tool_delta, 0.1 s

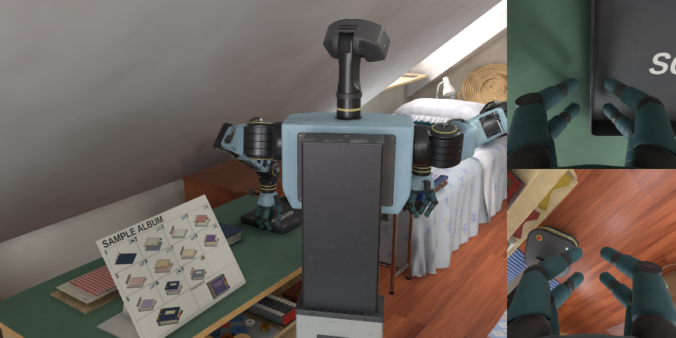R 536 708 1784, 0 100 0, 98 0 20, 20, tips 19 -18 131, 19 18 131, -19 18 131, -19 -18 131. L 34 822 1982, 0 100 0, 63 0 77, 30, tips 19 23 131, 19 -23 131, -19 -23 131, -19 23 131. Base. Camera 850, -1 29 96, 100 3 0

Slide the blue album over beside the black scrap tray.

R500500500t500500500i500500500m500500500r500500500 L500500496500500500501t500501500i500499500m500499500r500500500 B500500500
